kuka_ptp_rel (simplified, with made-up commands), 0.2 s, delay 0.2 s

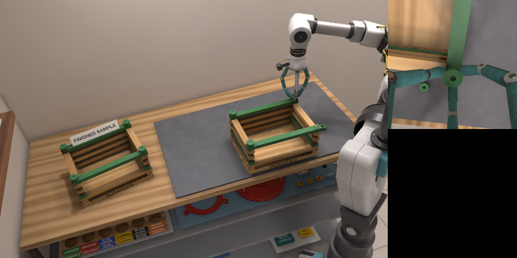R joints 99 72 -83 108 -85 101 -89, 449 -333 176, 0 0 -100, 58 -82 0, 23, tips 0 -17 199, 16 9 199, -16 10 199. Torso joints 313. Base. Camera -151 800 1144, 55 -50 -66, -74 -67 -11

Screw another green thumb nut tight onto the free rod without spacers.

PTP_REL {A1 -0.18, A2 0.14, A3 0.36, A4 0.52, A5 -0.34, A6 -0.06, A7 24.05}
GRIP(8.3)
SET_index({index_x -1.5, index_y -1.0, index_z -0.5})
SET_middle({middle_x 1.2, middle_y -0.7, middle_z 0.0})
